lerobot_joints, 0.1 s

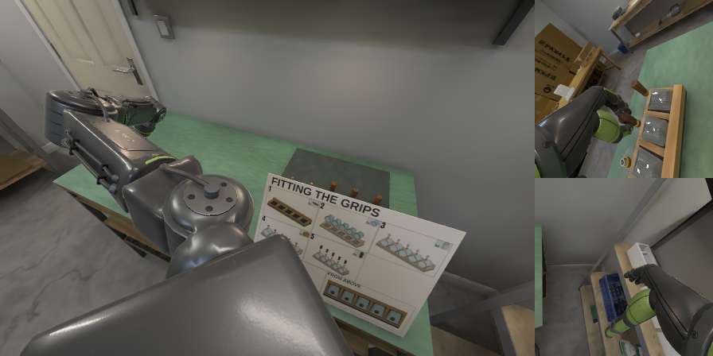R joints 123 40 -80 88 -93 97 -132, 505 -189 505, 0 0 -100, 100 0 0, 96, tips 15 -12 123, 21 106 124, 4 106 125, -13 107 122, -28 104 102. L joints 76 124 -112 61 73 -87 113, -173 763 140, -15 -9 -98, 98 -11 -14, 12, tips 15 -32 124, 25 -61 126, 6 -59 125, -10 -43 56, -22 -42 51. Torso joints 445. Base. Head 66 46. Camera 53 76 615, 28 63 -72, 91 -41 0
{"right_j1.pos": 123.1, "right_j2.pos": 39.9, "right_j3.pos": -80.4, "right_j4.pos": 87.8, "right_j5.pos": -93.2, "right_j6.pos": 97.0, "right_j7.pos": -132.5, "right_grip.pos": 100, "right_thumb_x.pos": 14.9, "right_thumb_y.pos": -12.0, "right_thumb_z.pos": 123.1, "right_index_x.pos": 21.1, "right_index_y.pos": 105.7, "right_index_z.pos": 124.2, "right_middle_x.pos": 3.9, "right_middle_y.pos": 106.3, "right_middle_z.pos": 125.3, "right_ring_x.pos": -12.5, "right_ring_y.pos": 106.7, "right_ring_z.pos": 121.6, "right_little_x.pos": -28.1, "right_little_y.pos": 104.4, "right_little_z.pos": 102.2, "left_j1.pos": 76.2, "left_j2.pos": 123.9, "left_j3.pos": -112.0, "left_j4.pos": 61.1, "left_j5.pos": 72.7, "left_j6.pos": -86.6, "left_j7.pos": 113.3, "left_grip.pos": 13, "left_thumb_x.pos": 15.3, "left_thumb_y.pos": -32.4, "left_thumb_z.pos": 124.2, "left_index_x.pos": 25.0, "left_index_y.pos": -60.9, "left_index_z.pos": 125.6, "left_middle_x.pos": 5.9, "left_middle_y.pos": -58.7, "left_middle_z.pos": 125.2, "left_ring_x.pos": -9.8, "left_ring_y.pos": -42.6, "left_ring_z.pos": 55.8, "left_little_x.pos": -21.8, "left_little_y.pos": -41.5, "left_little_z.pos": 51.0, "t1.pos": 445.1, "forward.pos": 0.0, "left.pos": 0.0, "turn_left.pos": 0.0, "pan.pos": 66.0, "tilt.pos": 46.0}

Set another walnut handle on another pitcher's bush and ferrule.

{"right_j1.pos": 123.1, "right_j2.pos": 40.0, "right_j3.pos": -80.4, "right_j4.pos": 87.9, "right_j5.pos": -93.2, "right_j6.pos": 97.0, "right_j7.pos": -132.5, "right_grip.pos": 100, "right_thumb_x.pos": 14.9, "right_thumb_y.pos": -12.0, "right_thumb_z.pos": 123.1, "right_index_x.pos": 21.1, "right_index_y.pos": 105.6, "right_index_z.pos": 124.3, "right_middle_x.pos": 3.9, "right_middle_y.pos": 106.3, "right_middle_z.pos": 125.3, "right_ring_x.pos": -12.6, "right_ring_y.pos": 106.7, "right_ring_z.pos": 121.6, "right_little_x.pos": -28.2, "right_little_y.pos": 104.3, "right_little_z.pos": 102.2, "left_j1.pos": 76.5, "left_j2.pos": 125.2, "left_j3.pos": -112.2, "left_j4.pos": 62.7, "left_j5.pos": 72.4, "left_j6.pos": -85.5, "left_j7.pos": 114.4, "left_grip.pos": 0, "left_thumb_x.pos": 18.0, "left_thumb_y.pos": -43.5, "left_thumb_z.pos": 121.2, "left_index_x.pos": 22.9, "left_index_y.pos": -51.9, "left_index_z.pos": 122.6, "left_middle_x.pos": 5.5, "left_middle_y.pos": -54.9, "left_middle_z.pos": 124.0, "left_ring_x.pos": -10.7, "left_ring_y.pos": -42.5, "left_ring_z.pos": 55.7, "left_little_x.pos": -21.1, "left_little_y.pos": -40.6, "left_little_z.pos": 51.8, "t1.pos": 445.1, "forward.pos": 0.1, "left.pos": 0.0, "turn_left.pos": 0.0, "pan.pos": 65.9, "tilt.pos": 46.0}
